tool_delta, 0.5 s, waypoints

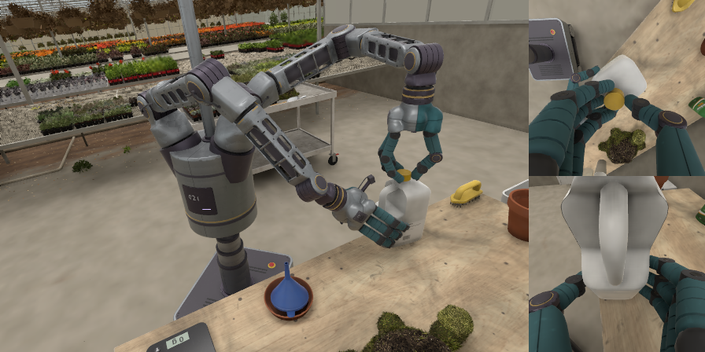R 361 702 850, 76 62 20, 26 0 -97, 109, tips 0 -72 232, 37 67 234, 0 66 234, -37 63 235. L 419 508 863, -1 100 -1, 93 0 -37, 41, tips 0 30 232, 37 -17 232, 0 -39 235, -37 -17 232. Camera 784, -5 49 87, 100 10 0

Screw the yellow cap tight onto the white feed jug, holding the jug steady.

R500499500501500499507t500497500i500505500m500505500r500505500 L500500498500500501507t500505500i500495500m500496500r500495500
